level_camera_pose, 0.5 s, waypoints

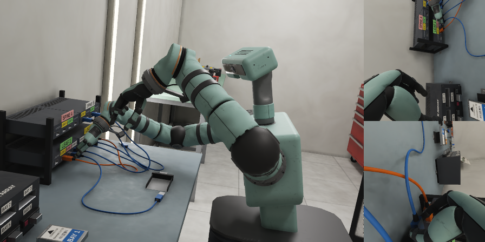R -315 490 1372, -58 81 8, -14 0 -99, 9, tips 16 25 104, 14 55 105, 6 38 53. L -120 247 935, -33 87 -37, 74 0 -68, 26, tips 13 -13 104, 13 -66 106, 5 -37 63. Base. Camera 561, 3 23 97, 99 -11 0
R421623593442581508486500401009t500500500i500500500m500500500 L470562484467587463574500432026t500500500i500500500m500500500 B500500500

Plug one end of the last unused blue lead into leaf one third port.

R424623593442581508486500401013t498498500i499501500m500499505 L470562484466587463574500432026
